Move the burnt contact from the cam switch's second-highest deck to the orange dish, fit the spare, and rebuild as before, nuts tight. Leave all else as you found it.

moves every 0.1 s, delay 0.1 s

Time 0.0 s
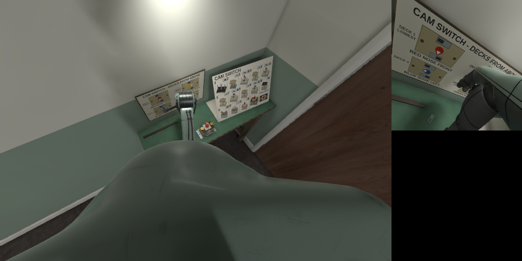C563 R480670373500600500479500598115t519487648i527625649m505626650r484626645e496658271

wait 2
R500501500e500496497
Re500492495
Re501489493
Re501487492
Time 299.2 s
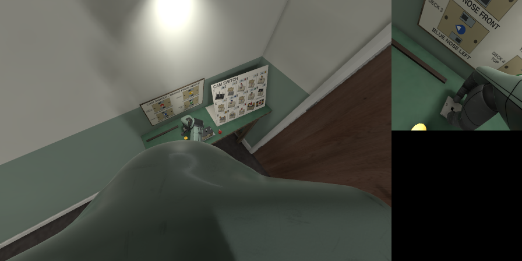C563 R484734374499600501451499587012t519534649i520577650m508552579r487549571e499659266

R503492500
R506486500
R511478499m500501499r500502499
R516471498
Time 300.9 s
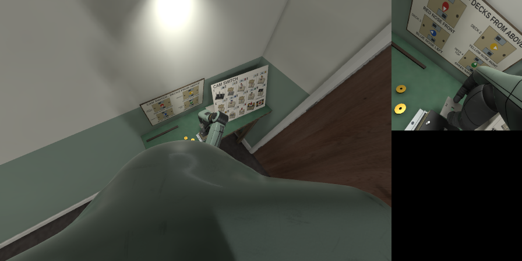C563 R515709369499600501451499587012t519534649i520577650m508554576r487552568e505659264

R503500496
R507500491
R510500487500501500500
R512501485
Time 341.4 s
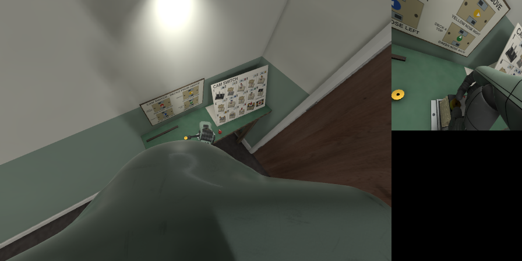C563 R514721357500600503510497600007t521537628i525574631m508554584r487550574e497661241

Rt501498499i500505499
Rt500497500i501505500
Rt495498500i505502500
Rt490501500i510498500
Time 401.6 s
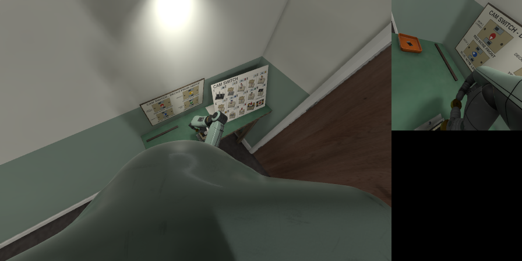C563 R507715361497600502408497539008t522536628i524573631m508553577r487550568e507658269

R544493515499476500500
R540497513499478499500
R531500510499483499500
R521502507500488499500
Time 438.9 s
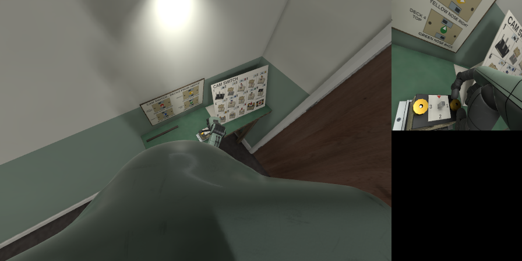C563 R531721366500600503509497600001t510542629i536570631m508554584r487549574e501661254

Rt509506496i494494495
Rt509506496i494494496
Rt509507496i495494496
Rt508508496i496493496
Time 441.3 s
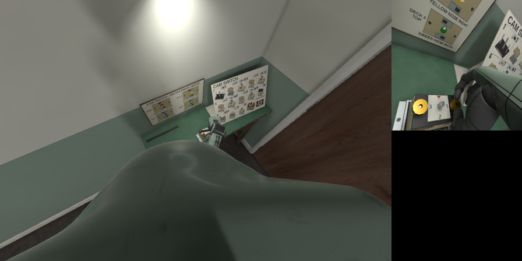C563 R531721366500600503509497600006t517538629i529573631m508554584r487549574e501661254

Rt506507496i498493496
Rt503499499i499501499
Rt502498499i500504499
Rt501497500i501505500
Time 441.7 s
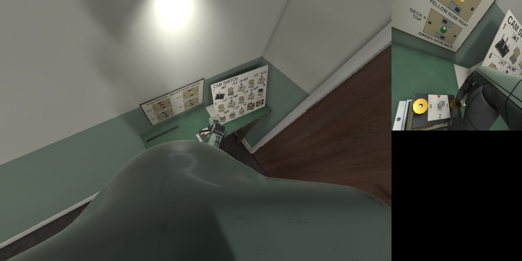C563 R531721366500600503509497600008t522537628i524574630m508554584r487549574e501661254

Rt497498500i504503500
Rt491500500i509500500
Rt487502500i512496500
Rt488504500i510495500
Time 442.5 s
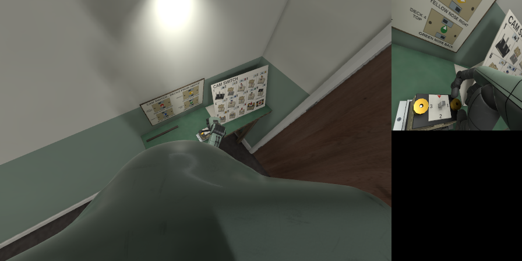C563 R531721366500600503509497600003t509541628i537571629m508554584r487549574e501661253

hold
Rt507505498i495494497
Rt508505497
Rt508505497i494494496
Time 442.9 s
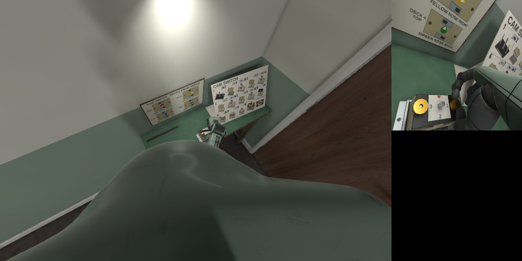C563 R531721366500600503509497600002t511541629i535571631m508554584r487549574e501661254

Rt509505497i494494496
Rt509506496i494494496
Rt509507496i496494496
Rt508508496i498493496
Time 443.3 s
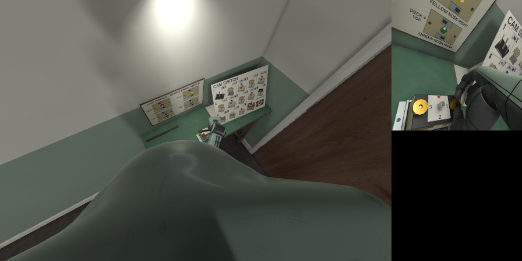C563 R531721366500600503509497600007t517538629i527573631m508554584r487549574e501661254

Rt503499499i498500499
Rt502499499i499503499
Rt501498499i500505499
Rt499498500i502504500
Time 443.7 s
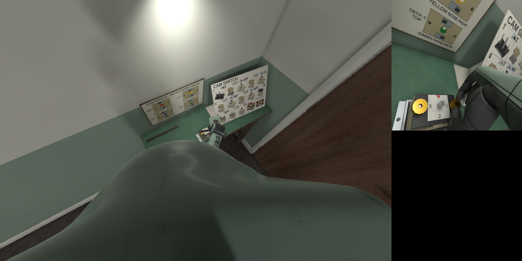C563 R531721366500600503509497600009t522537628i524575630m508554584r487549574e501661254

Rt494499500i507501500
Rt488501500i511497500
Rt487503500i511495500
Rt492504500i507494500
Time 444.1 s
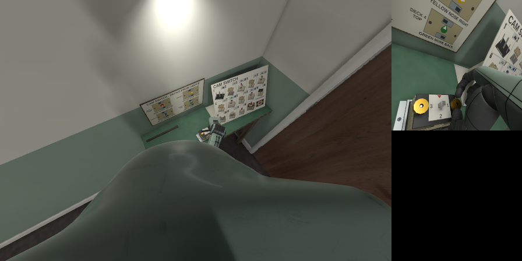C563 R531722366500600503509497600011t516535628i531578630m508554584r487549574e501661253

Rt499507499i500493499
Rt505509499i496491498
Rt506510498i494491497
Rt507506499i496494498
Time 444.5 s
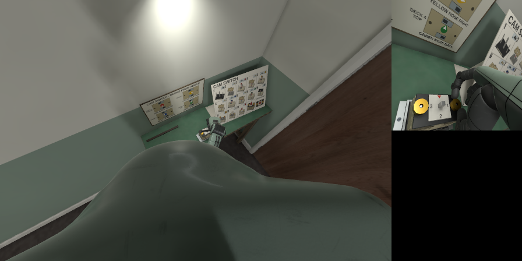C563 R531721366500600503509497600001t509542627i536570629m508554584r487549575e501661253

Rt507505498i495494497
Rt508505497i495494496
Rt509505497i495495496
Rt509505497i494495496
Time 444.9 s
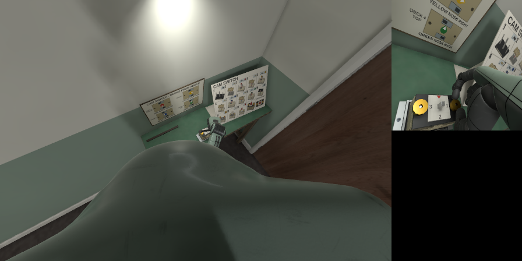C563 R531721366500600503509497600003t511540629i534571631m508554584r487549574e501661254

Rt510506496i494494496
Rt510507496i495494496
Ri497493497
Rt507508496
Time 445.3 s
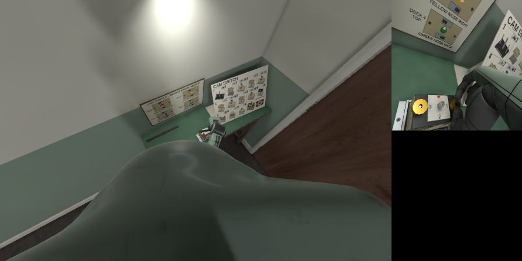C563 R531721366501600503509497600007t518538629i526574631m508554584r487549574e501661254

Rt502499499i499501500
Rt501498499i499504500
Rt500498499i501505500
Rt496499500i505503500
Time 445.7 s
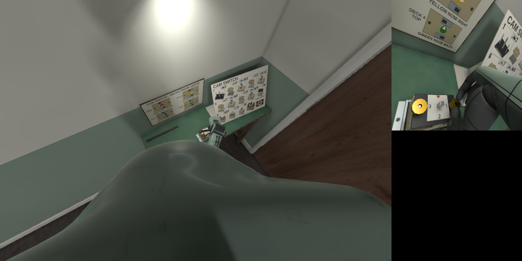C563 R531721366500600503509497600009t522536628i524575630m508554584r487549575e501661254

Rt490501500i510499500
Rt487503500i512495500
Rt490504500i509494500
Rt496505500i502494499
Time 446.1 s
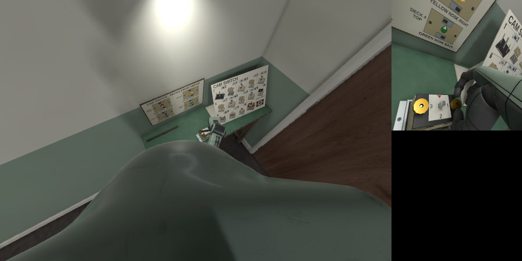C563 R531722366500600503509497600010t513536628i534576630m508554584r487549574e501661253

Rt503508499i497492498
Rt506509498i494491497
Rt507506499
Rt507506498
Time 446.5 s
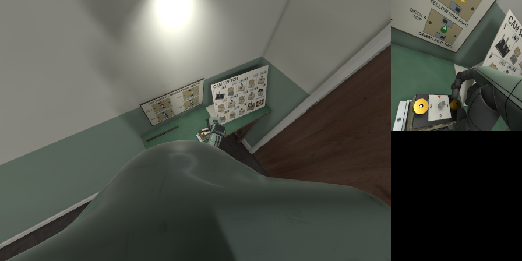C563 R531721366500600503509497600001t509542628i536570630m508554584r487549574e501661253

Rt508505497i495494496
Rt508505497i494494496
Rt509505497i494494496
Rt509506496i494494496
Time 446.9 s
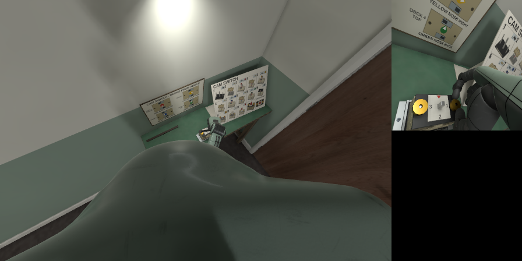C563 R531721366500600503509497600005t512539629i533572631m508554584r487549574e501661254

Rt509507496i495493496
Rt508508496i496493496
Rt506508496
Rt502499499i499501499
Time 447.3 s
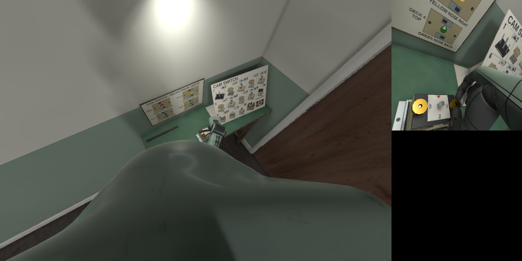C563 R531721366500600503509497600007t521537629i525574631m508554584r487549574e501661254

Rt501498499i500504499
Rt500497500i500505500
Rt497498500i502503500
Rt492500500i507500500
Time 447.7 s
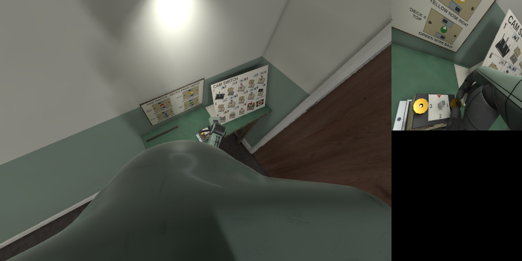C563 R531722366500600503509497600011t523536628i524577630m508554584r487549574e501661253

Rt488502500i512496500
Rt488503500i511495500
Rt493504500i506494499
Rt500507499i499493498
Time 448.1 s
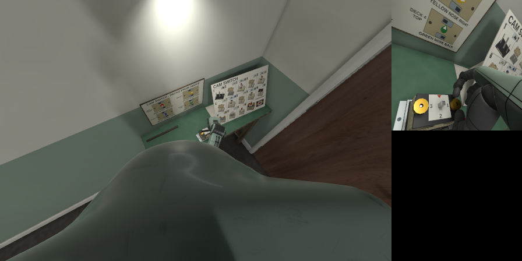C563 R531722366500600503509497600008t510537628i536575630m508554584r487549575e501661253

Rt506509498i495491497
Rt507509498i495492497
Rt507505499i496494498
Rt507505498i495494497
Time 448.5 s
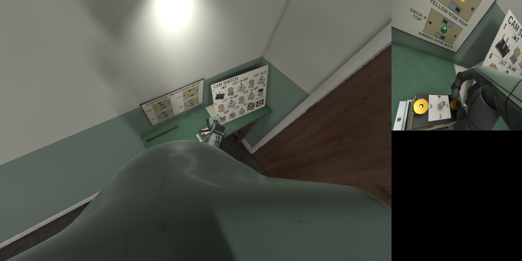C563 R531721366500600503509497600001t510542628i536570630m508554584r487549575e501661254

Rt508505498i494494497
Rt508505497i494495496
Rt509506497i494494496
Rt509506496i495494496
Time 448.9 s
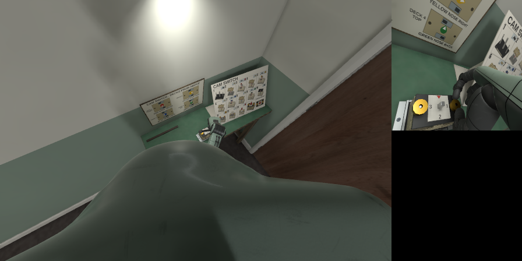C563 R531721366501600503509497600004t514539629i532572631m508554584r487549574e501661254

Rt508507496i495493496
Rt507507496i497493496
hold
Rt502499499i499502499
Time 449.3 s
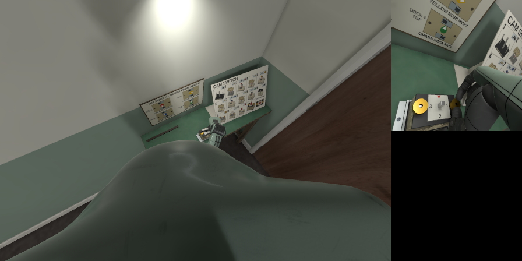C563 R531721366500600503509497600007t520538628i524574631m508554584r487549574e501661254

Rt502497499i500505499
Rt500497500i502505500
Rt495499500i506502500
Rt489501500i510498500
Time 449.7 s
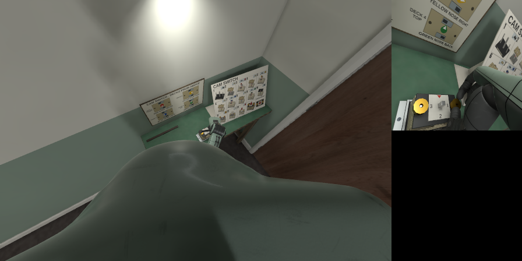C563 R531722366500600503509497600012t523535628i524578630m508554584r487549574e501661253

Rt486503500i511495500
Rt491504500i508494500
Rt498506500i502494499
Rt504509499i496492498
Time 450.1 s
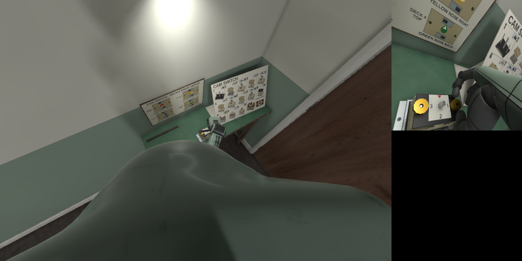C563 R531721366500600503509497600007t508537628i537574630m508554584r487549574e501661253

Rt506510498i494491497
Rt506506499
Rt507505498i496494497
Rt508505498i495494497
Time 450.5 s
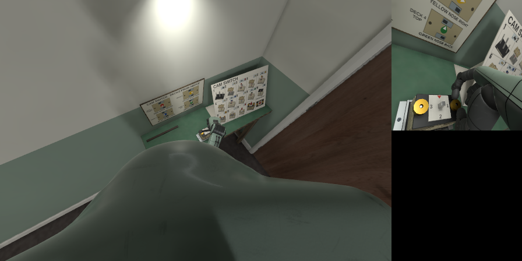C563 R531721366500600503509497600001t510542629i535570630m508554584r487549575e501661254

Rt508505497i494495496
Rt509505496
Rt509506496i495494496
Rt509506496i495494496
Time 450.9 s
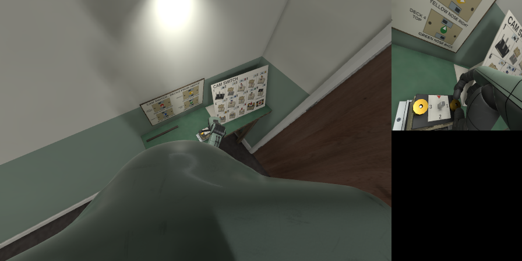C563 R531721366500600503509497600005t514539629i531572631m508554584r487549574e501661254

Rt508507497
Rt507507497i498493497
Rt503499500i498501500
Rt502498499i499504499
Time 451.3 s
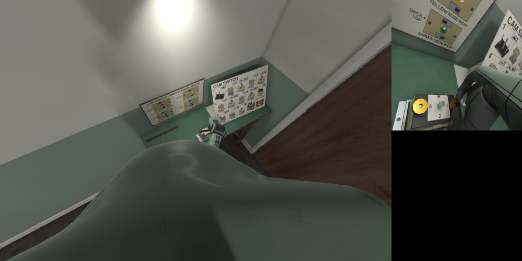C563 R531721366500600503509497600008t521537629i525574631m508554584r487549574e501661254

Rt501497499i500505499
Rt497498500i504503500
Rt491500500i509500500
Rt487502500i512496500
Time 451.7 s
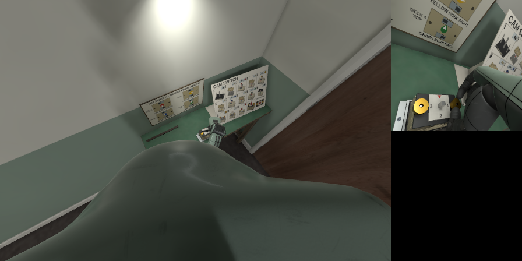C563 R531722366500600503509497600012t522535628i525578630m508554584r487549574e501661253

Rt488504500i510495500
Rt495505500i504494500
Rt502508499i498492499
Rt506510498i494491497
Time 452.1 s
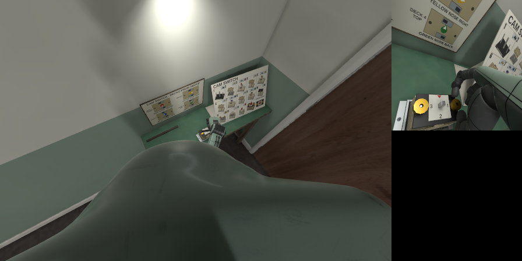C563 R531721366500600503509497600006t508538628i538573630m508554584r487549575e501661253

Rt507507499i495493498
hold
Rt508505498i496494497
Rt508505497i495494496
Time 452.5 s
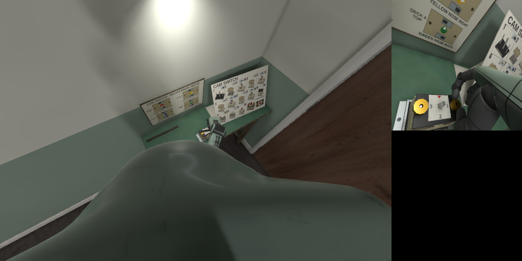C563 R531721366501600503509497600001t510542629i535570631m508554584r487549574e501661254

Rt509505497i494495496
Rt509505496i494495496
Rt510506496i495494496
Rt509507496i496494496
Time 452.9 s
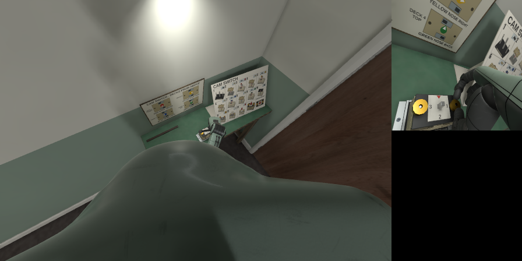C563 R531721366501600503509497600006t515539629i530572631m508554584r487549574e501661254

Ri497493496
Rt503499499i497500499
R499502500t502499499i499502499
Rt501498499i500505500
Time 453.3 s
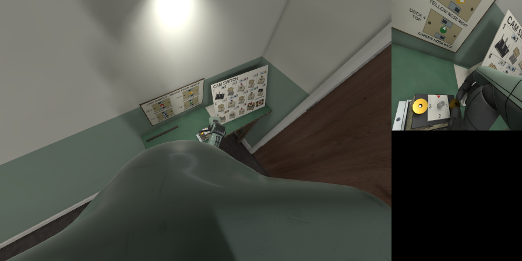C563 R531721366500600503509497600008t521537629i524574630m508554584r487549574e501661254

Rt499498500i502504501
Rt494499500i507501500
Rt489501500i511497500
Rt487503500i511495500
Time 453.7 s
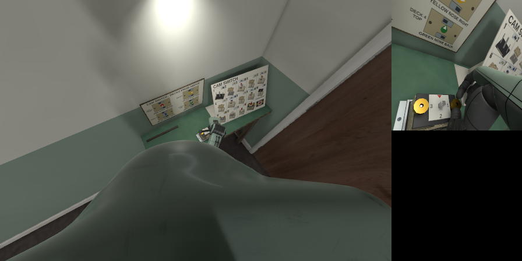C563 R531722366500600503509497600012t520535628i527578630m508554584r487549575e501661253

Rt492504500i507494500
Rt499507500i501493499
Rt505509499i496491498
Rt506510498i494491497
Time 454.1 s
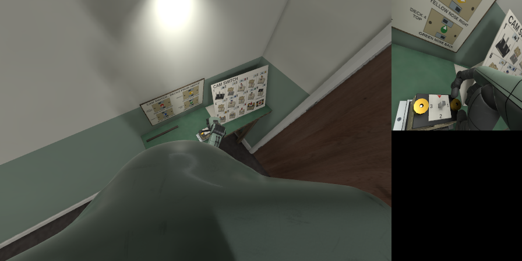C563 R531722366500600503509497600004t508539628i538571630m508554584r487549574e501661253

Rt507506498i495494497
hold
Rt508505497i495495496
Rt509505497i494495496
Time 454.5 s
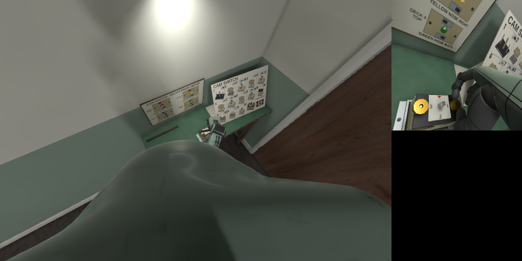C563 R531721366501600503509497600002t510541629i535570631m508554584r487549575e501661254

Rt510505497i494495496
Rt510506496i495494496
Rt509507496i496493496
Rt507508496i496493496
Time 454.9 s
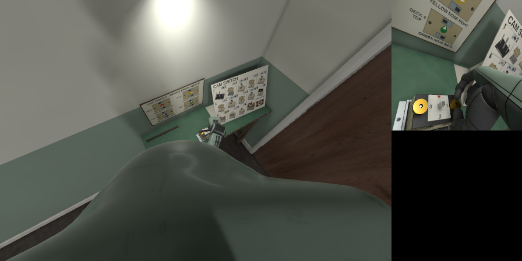C563 R531721366501600503509497600007t517538629i529574631m508554584r487549575e501661254

Rt506508496
Rt501499499i498501499
Rt500498499i500504499
Rt499497500i501505500
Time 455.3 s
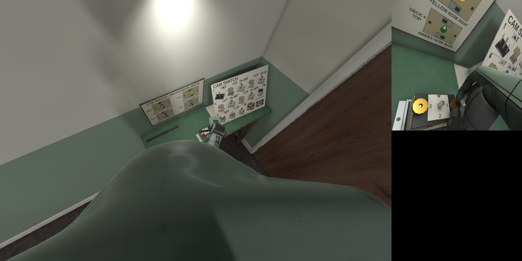C563 R531721366500600503509497600008t523537628i524574630m508554584r487549574e501661254

Rt495498500i505503500
Rt490500500i510499500
Rt487503500i512495500
Rt490504500i509494500
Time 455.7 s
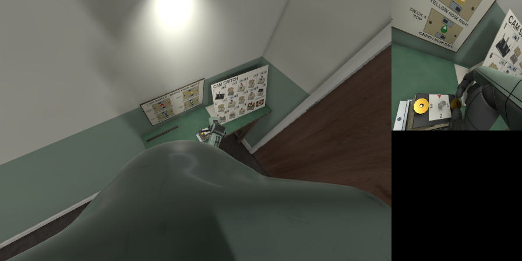C563 R531722366500600503509497600012t517535628i529578630m508554584r487549574e501661253

Rt496505500i503494500
Rt503508499i497492498
Rt506510498i494491497
Rt507506499
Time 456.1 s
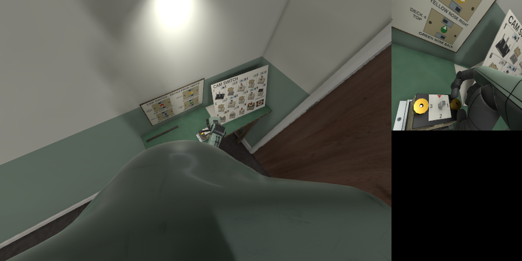C563 R531722366500600503509497600002t509541628i537570630m508554584r487549575e501661253

hold
Rt507505497i495494496
Rt508505497i494494496
Rt509505497i494494496
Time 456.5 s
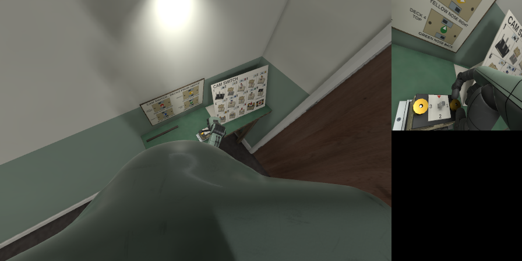C563 R531721366500600503509497600003t512541629i535571631m508554584r487549575e501661254

Rt509506497i495494496
Rt508507496i495494495
Rt507507496
Rt506507496i497493496
